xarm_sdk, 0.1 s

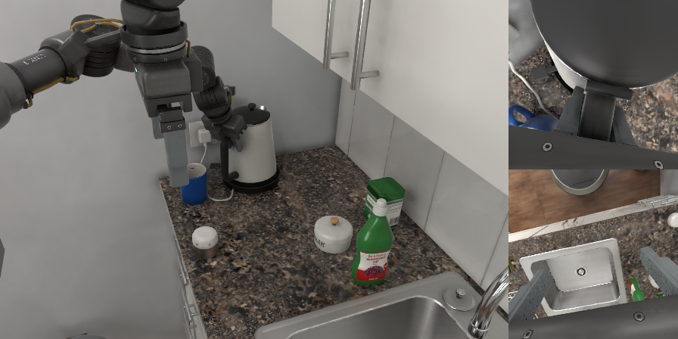R 386 46 504, 0 0 -100, 0 100 0, 110. L 636 622 154, 35 25 -90, 59 -80 1, 24. Camera 328 -443 785, 27 80 -54, 94 -33 -1
right.set_servo_cartesian([385.8, 46.3, 503.8, -179.9, -0.1, -180.0])
right.set_gripper_position(850)
left.set_servo_cartesian([635.8, 621.7, 153.9, 179.6, -25.5, 36.6])
left.set_gripper_position(183)

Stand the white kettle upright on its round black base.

right.set_servo_cartesian([384.4, 44.5, 504.3, -180.0, 0.0, -180.0])
left.set_servo_cartesian([635.1, 620.3, 155.4, 179.7, -26.8, 36.5])
left.set_gripper_position(2)
